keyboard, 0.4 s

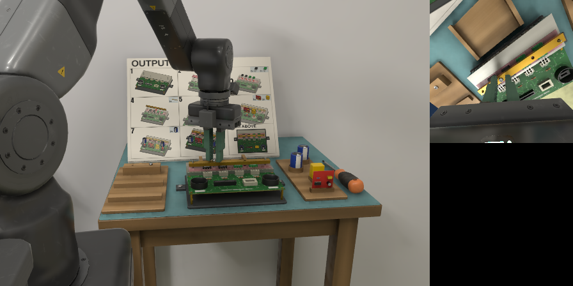R -1 290 811, 0 100 0, 90 0 -43, 15. Base. Camera 360, 0 30 95, 100 0 0

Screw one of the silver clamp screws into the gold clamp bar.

> a1 q48
